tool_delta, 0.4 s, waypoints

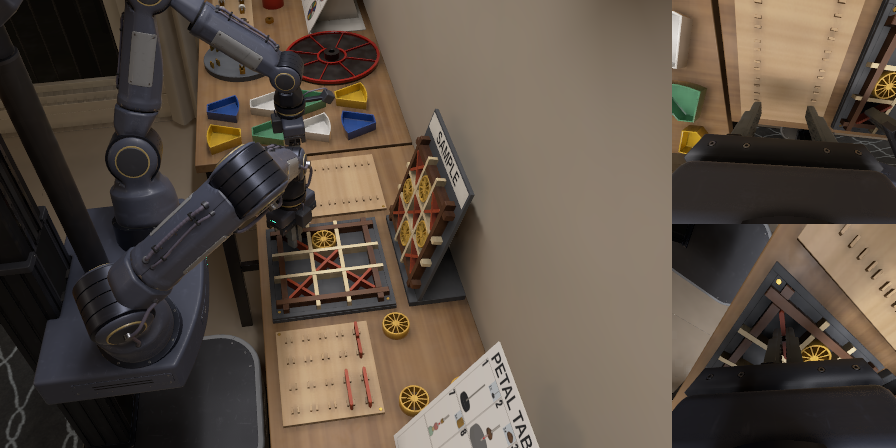R -124 1041 968, 0 100 0, 61 0 80, 5. L -127 961 1172, 0 100 0, 18 0 -98, 64. Base. Camera 1073, -2 72 70, 100 3 0

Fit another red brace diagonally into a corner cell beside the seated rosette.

R500499508500500500517 L500500500 B500500500
